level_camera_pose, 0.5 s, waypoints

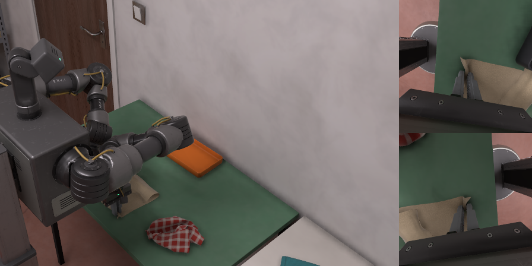R -244 1389 1297, 0 100 0, -74 0 -68, 8. L -345 1389 1402, 0 100 0, 74 0 67, 8. Base. Camera 2182, 3 61 79, 100 -5 0
R439847574500600500426500432008 L414847601500600500574500567008 B500500500

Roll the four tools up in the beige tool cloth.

R440848575500600500426500432003 L414848601500600500574500567003
